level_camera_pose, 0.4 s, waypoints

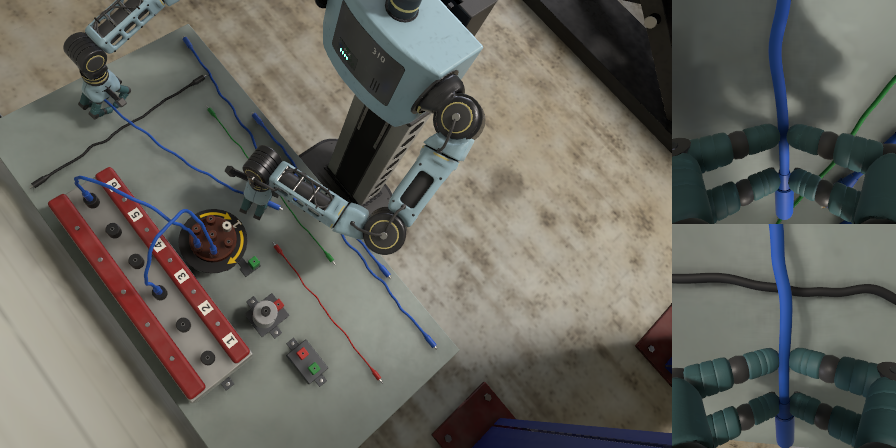R -386 1237 719, 0 100 0, -66 0 -75, 4, tips 19 -10 109, 19 10 109, -19 10 109, -19 -10 109. L 16 1239 479, 0 100 0, 38 0 93, 3, tips 19 9 109, 19 -10 109, -19 -10 109, -19 11 109. Base. Camera 1263, 16 93 32, 98 -17 0
R404809430500600500434500425004t500500500i500500500m500500500r500500500 L504810370500600500538500593003t500500500i500500500m500500500r500500500 B500500500

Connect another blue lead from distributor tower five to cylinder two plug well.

R404808429501600499434500425000t500510492i500486488m500486489r500514489 L504808370499600501537500593000t500496497i500507496m500506496r500494496
